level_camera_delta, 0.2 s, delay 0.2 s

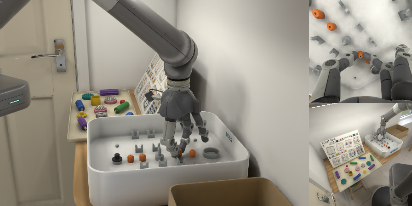R 68 472 950, 3 100 4, 58 -5 81, 12, tips 0 -19 175, 30 106 172, 0 17 178, -30 98 176. Base. Camera 539, 0 34 94, 100 0 0

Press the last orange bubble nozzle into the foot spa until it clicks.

R498512500500500500488t500531483i500505497m500453470r500502498 B500500500
